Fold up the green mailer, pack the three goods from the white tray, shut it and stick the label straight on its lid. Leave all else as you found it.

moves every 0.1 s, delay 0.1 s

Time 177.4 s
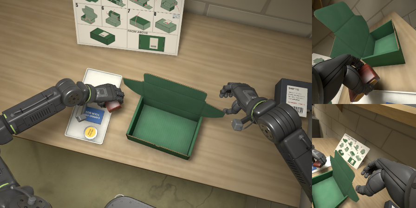C572 R545710323467594503490494599030t513518604i517561605m503561605r489561602l477563592e598690235 L461777343511599502405511470043t513488604i517432605m503433605r489434602l477436592e377718292

L558485467497491492500
L560488470497488495500
L561492474496484499500
L559495477496480502500
L554497481496478505500
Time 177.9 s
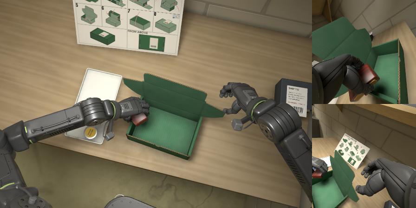C572 R545710323467594503490494599030t513518604i517561605m503561605r489561602l477563592e598690235 L483771331520598502411519459043t513488604i517432605m503433605r489434602l477436592e387729292

L548498484497477507500
L542500486497477509500
L538502487498478510500
L534503488498480509500t498483497r501503499l499500500e557511503
L532501487498483508500e545481531
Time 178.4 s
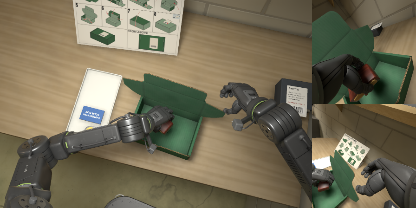C572 R545710323467594503490494599030t513518604i517561605m503561605r489561602l477563592e598690235 L506771323509600501429507430043t513488604i517432605m503433605r489434603l477436592e413745292

L529504487498485507500e538450555
L529511487499487505500e539447552
L528523488500490503500e540465530
L521539490500494501500e530492505
L511550494e517509492
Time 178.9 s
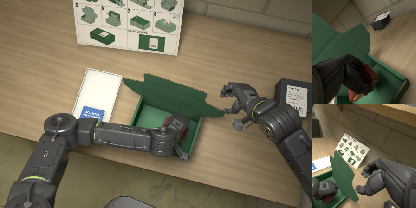C572 R545710323467594503490494599030t513518604i517561605m503561605r489561602l477563592e598690235 L519774318500600500445500416043t512488604i518432605m503433605r490434602l476435592e431732307

L502554499e507516487
L498549501e504516487
L498539502e503512489
L498528501
L499516500
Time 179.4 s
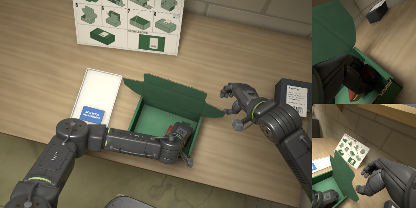C572 R545710323467594503490494599030t513518604i517561605m503561605r489561602l477563592e598690235 L523795317500600500448500414043t512488604i518432605m503433605r490434602l476435592e436736303

hold
hold
hold
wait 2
Lt500483497i501508499r500502500l501501500
L498499500
